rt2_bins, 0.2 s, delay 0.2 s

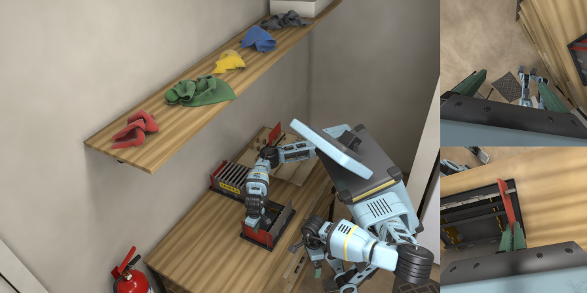R 532 -1 917, 0 0 -100, 65 76 0, 3. L 365 318 1085, 0 0 -100, 0 -100 0, 110. Base. Camera 643 1025 2275, 0 -79 -62, -98 11 -14

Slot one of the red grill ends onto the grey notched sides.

0 128 128 127 128 128 128 223 128 128 128 128 128 128 0 128 128 128
